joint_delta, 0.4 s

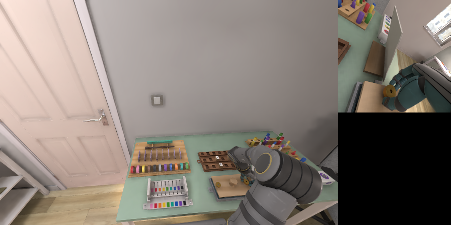R joints 60 29 28 115 116 -58 -49, 314 -310 63, 0 0 -100, -53 -85 0, 24, tips 12 18 104, 18 56 105, 3 54 105. Torso joints 510. Base. Camera 28 150 724, 84 -8 -53, -9 -100 0

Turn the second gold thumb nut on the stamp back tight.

R456648455240745238740498t500500500i500494500m500500499 B500500500
